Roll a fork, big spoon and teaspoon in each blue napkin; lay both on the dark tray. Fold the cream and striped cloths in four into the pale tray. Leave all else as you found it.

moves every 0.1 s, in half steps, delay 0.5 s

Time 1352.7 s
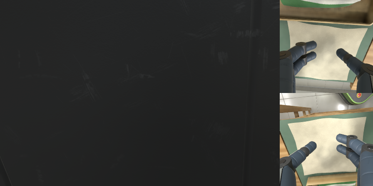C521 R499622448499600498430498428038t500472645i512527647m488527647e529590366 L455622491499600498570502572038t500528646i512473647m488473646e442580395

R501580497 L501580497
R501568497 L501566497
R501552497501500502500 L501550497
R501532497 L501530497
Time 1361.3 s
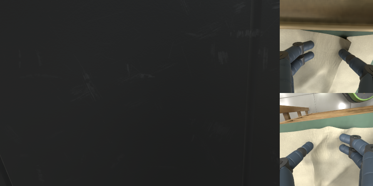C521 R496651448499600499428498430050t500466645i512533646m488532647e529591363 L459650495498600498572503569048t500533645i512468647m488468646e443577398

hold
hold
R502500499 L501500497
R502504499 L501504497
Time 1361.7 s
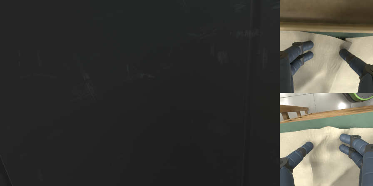C521 R495653448499600499428498430050t500466645i512533646m488532647e529591363 L460652495498600498572503569050t500534646i512467647m488467647e444576400

R501508497 L501508497
R501510497 L501510497
R501510497 L501510497
R501510497 L500512496
Lt500501500
Rt500500501 L500510496
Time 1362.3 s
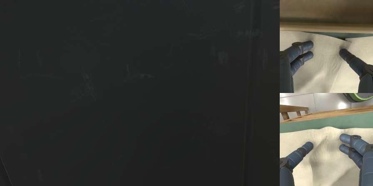C521 R496653448499600499428498430050t500466645i512533646m488532647e529591363 L460653495498600498572502569050t500534646i512467647m488467647e443576400

R502508499m500501500
Lt500502501
Rt500500501i500499501
R501508497 Lt500503501
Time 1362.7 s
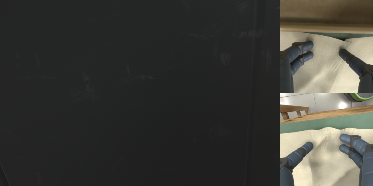C521 R496654448499600499428499431050t500466645i512533646m488532646e529590363 L460653495499600499572501569049t500533645i512467647m488467647e443575400

hold
R501508497
Ri500499500
Lt500504501
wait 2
Rt500505500i500494500m500495500 L500510496t500496501i500505500m500505500
hold
R501506497 Lt500496500i500505500m500505500
Rt500500499i500499499m500495500 Lt500495500i500505500m500505500
R501508497m500495500 Lt500495500i500505500m500505500
Rm500495500 Lt500501500i500505500m500505500
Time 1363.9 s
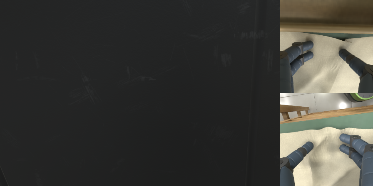C521 R496654448499600500428499431050t500466646i512533647m488533646e529590364 L460653495499600499572501569049t500533645i512467647m488467647e443575400

Rm500495500 Lt500501500i500505500m500505500
Rt500499500 Li500505500m500505500
Rt500499501m500495500 Li500505500m500505500
Rm500495500 Lt500501500i500505500m500505500
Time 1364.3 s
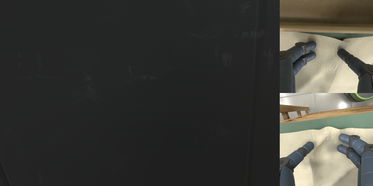C521 R496654448499600499428499431045t500467645i512532647m488527646e529590364 L460653496499600500572501569040t500530645i512473647m488473647e443575400

Rt500501500i500499500m500499499 Li500505500m500505500
Rt500505500i500496500m500496499 Li500505500m500505500
R501508497t500508498i500494499m500494498 Li500506500m500505500
Rt500508499i500494499m500494499 Lt500501501i500501500m500505500
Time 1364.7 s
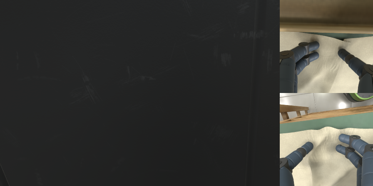C521 R495654448499600499428499431046t500465645i512532646m488525647e529590364 L460653496499600499572501569036t500532645i512479647m488479647e443575400

Rt500508499i500495499m500495499 Lm500505500
Rt500507500i500495500 L500508496m500505500
R500508496t500507499m500497500 Lm500505500
Rt500507499i500497500m500497500 Lm500505500
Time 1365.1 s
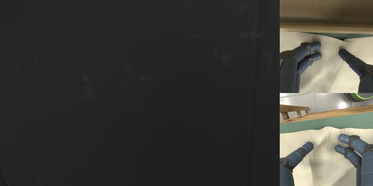C521 R496654448499600499428499431043t500467645i512530646m488523646e529590364 L460653495499600499572501569033t500533645i512481647m488485647e443575400

Rt500508499i500497500m500497500 Lm500505500
Lm500506499
Ri500497500m500498500 Lm500506499
Rt500506500i500496500m500498500 L500510496t500498500i500504499m500501499
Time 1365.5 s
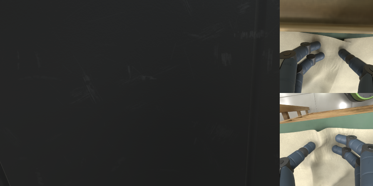C521 R496654449499600500428499431034t500470644i512525645m488517645e529590364 L460653495499600499572501569030t500532645i512481647m488490647e443575400

Rm500498500 Lt500494499i500506498m500502499
Rt500506499i500496499 Lt500491499i500509498m500504498
R500510496t500507499i500496500m500497500 Lt500492499
Lt500493499i500505499
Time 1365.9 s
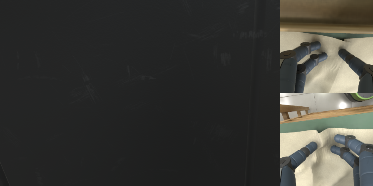C521 R496654448499600500428499431027t500474644i512523645m488514645e529590363 L460653495499600499572501569027t500532645i512481647m488497646e443575400

R499508494i500498500 Lt500494499i500503499m500503499
R499498498500500500500t500506499i500497499m500498499 L499498498500500500500t500503501i500502501m500498502
Rt500506499
Rt500506499i500497500m500498500 Li500502501
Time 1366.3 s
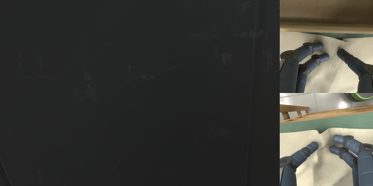C521 R496654449499600500428499431023t500476644i512520645m488513645e529590364 L460654496499600499572501569018t500528644i512487646m488500645e444575400

Rm500498500 Li500503501m500499501
Rt500503500i500498500m500498500 Lt500502501i500504501
Rt500503500i500497500m500497500 Li500504500
Li500506500
R502500499t500503500i500497500m500497500 Li500506499
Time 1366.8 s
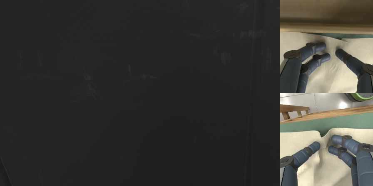C521 R496654449500600500428500431015t500481643i512517645m488510644e529591363 L460654496499600499572501569014t500527644i512491646m488501646e443575400

Ri500497500m500497500 Lt500498500i500502499m500502499
Rt500503500 Lt500494499i500503498m500505498
Rt500503499i500497499m500497499 Lt500491498i500504497m500506497
Rt500503499i500497499 Li500504498
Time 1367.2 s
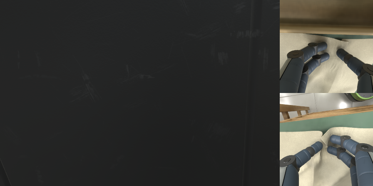C521 R496654449500600500428499431009t500485643i512515645m488507644e529591363 L460653496499600499572501569015t500529645i512494647m488500647e443575400

Rm500497500 Lt500501501i500498502m500497502
Lt500499502i500499503
Li500499502
Rt500502500i500499500 Lt500497501
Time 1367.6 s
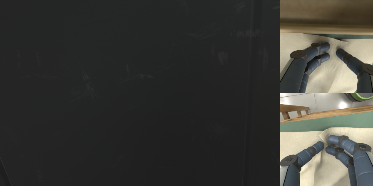C521 R496654449499600500428499431003t500488643i512511645m488504645e529591363 L460653496499600499572501569010t500527645i512499646m488501646e443575400

Rm500498499 Lt500495500m500499500
Ri500498500 Li500484500m500484500
Rt500503499 L500496496502500499500t500505500i500477500m500478500
Rm500497499 L499494494t500517500i500472500m500473500
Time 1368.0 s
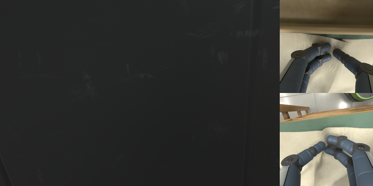C521 R496654449499600500428499431000t500490643i512509644m488502645e529591363 L460654496499600499572501569004t500521645i512500646m488502646e443575400

R501500497i500498500 L498492492503500498500t500520499i500478500m500477500
L498490492505498497500t500516499
Lt500504500
L497496495503500496500t500498500
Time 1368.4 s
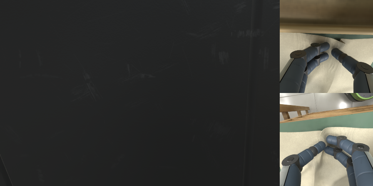C521 R496654449499600500428499431000t500490643i512508644m488502645e529591363 L460653496499600499572501569007t500518646i512494647m488494647e444575400

hold
Lt500498500
R502502499m500497499
Rt500503499
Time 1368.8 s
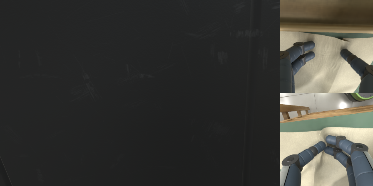C521 R496654449499600500428499431000t500490643i512507645m488502645e529591363 L460653495501600501572499570052t500538645i512469647m488469647e443577398

hold
L503500496
L503502498
hold
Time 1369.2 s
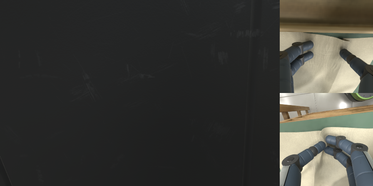C521 R496654449499600500428499431000t500490643i512507645m488502645e529591363 L459652495502600502572497569050t500535645i512467647m488467647e442578397

L502502499
hold
hold
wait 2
L501502497
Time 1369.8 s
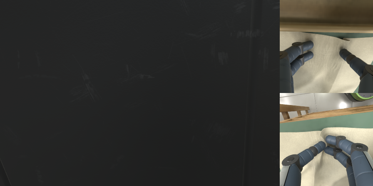C521 R496654449499600500428499431000t500490643i512507645m488502645e529590363 L459653495502600502572497569050t500534645i512467647m488467647e443578397

L501506497
L501510497
L501512497
hold
L501510497
L501508497502500499500i500500501
hold
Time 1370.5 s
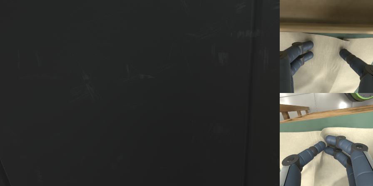C521 R496654449499600500428499431000t500490643i512507645m488502645e529590363 L459653495502600502572497570050t500534645i512467646m488467647e443578397

hold
Li500500501
hold
Lm500501501
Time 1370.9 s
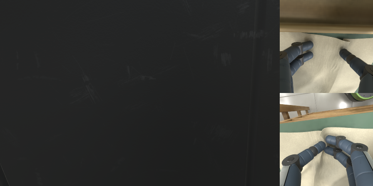C521 R496654449499600500428499431000t500490643i512507645m488502645e529590364 L459653495501600502572498570050t500534645i512467646m488467646e443577398

hold
L500508496
hold
hold
L500508496500500500500
hold
L501508497498500501500
L501508497498500501500i500500501m500501500
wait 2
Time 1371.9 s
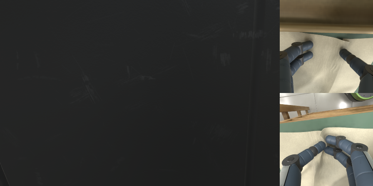C521 R496654449499600500428499431000t500490643i512507645m488502645e529590364 L460653495501600502572498570051t500534645i512467647m488466647e443577398

hold
L500506496
hold
Lm500502500
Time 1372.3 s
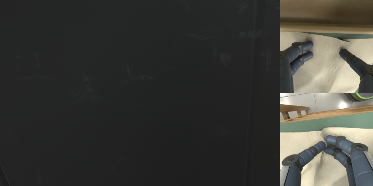C521 R496654449499600500428499431000t500490643i512507645m488502645e529590364 L460653495500600501571499570051t500534645i512467647m488467647e443577399

hold
hold
hold
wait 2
Li500499500m500501500
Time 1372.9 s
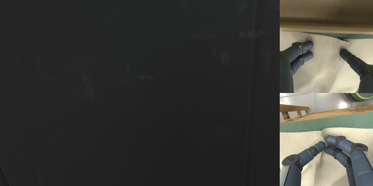C521 R496654449499600500428499431000t500490643i512507645m488502645e529590364 L459653495500600501571500570050t500534645i512467647m488467647e443577399

hold
hold
hold
hold
hold
hold
hold
Lt500499500
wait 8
Lt500500501
Li500498501m500501501
hold
hold
hold
Lt500500499m500501500
hold
hold
hold
hold
hold
Lm500501500
Li500498500
hold
hold
Lm500501500
L501506497498500501500
L501508497
hold
hold
Lt500501501
Lm500502500
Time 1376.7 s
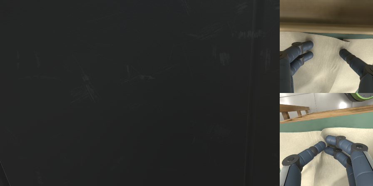C521 R496654449499600500428499431000t500490643i512507645m488502645e529590364 L459653495500600501571499570050t500534645i512467646m488467647e443577399

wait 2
Lt500495500i500504500m500506500
Li500505500m500505500
hold
Lt500495500i500505500m500505500
Lt500499500i500505500m500505500
Li500505500
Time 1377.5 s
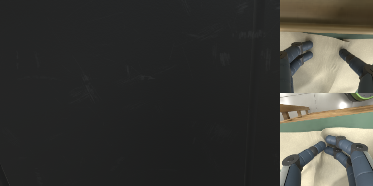C521 R496654449499600500428499431000t500490643i512507645m488502645e529590364 L460653495500600500571500570050t500533645i512466646m488466647e443576399

Li500505500m500501500
Li500505500
Li500505500
Li500506500
